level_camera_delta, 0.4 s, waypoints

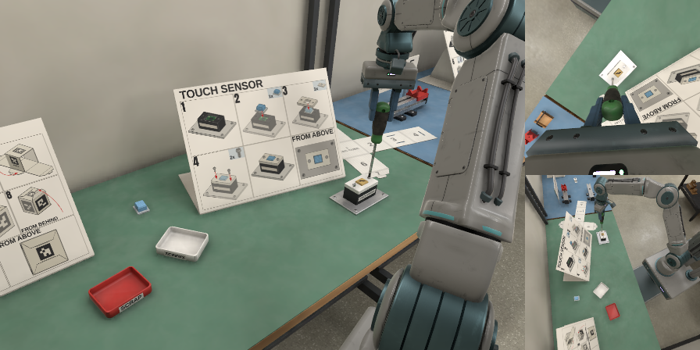R 285 410 903, 0 100 0, -100 0 6, 31. Base. Camera 636, 1 54 84, 100 -2 0

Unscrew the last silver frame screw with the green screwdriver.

R500494500500508500495 B500500500
